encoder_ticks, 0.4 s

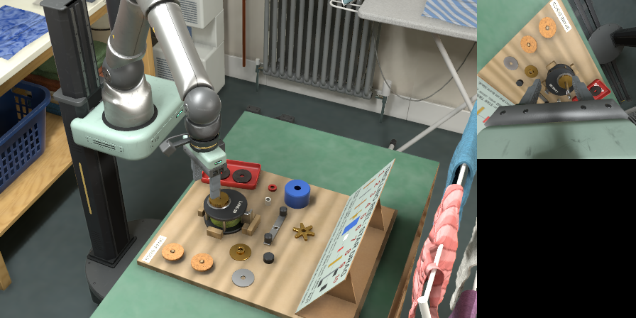R joints 27 24 -12 93 5 64 -100, 461 -314 179, -1 0 -100, -86 51 1, 63. Torso joints 527. Camera 992 -1269 1190, -32 69 -65, 91 42 -1
2360,2324,1908,3103,2110,2777,909,63,527

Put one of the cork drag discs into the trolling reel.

2434,2475,1916,2958,2135,2770,846,63,527
